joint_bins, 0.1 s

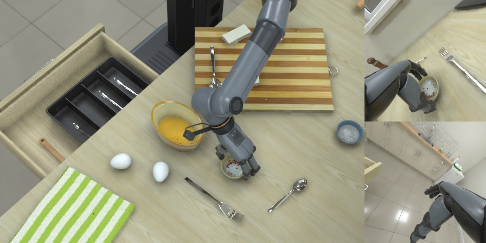R joints 60 99 -45 113 -100 71 -132, 530 -290 327, 0 0 -100, 98 -21 0, 96, tips 17 -13 122, 29 106 123, 6 107 125, -18 107 121. L joints 29 93 -40 72 -120 78 -91, 480 663 156, 0 1 -100, 7 -100 -1, 69, tips 17 -5 123, 28 -91 125, 6 -91 125, -13 -41 61. Torso joints 627. Camera 1085 1025 1576, -37 -34 -86, -67 74 0

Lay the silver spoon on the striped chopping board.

128 128 128 128 128 128 128 255 128 128 128 128 128 128 128 128 128 128 128 128 128 128 128 128 128 128 128 146 128 130 128 128 128 128 128 128 128 128 128 128 128
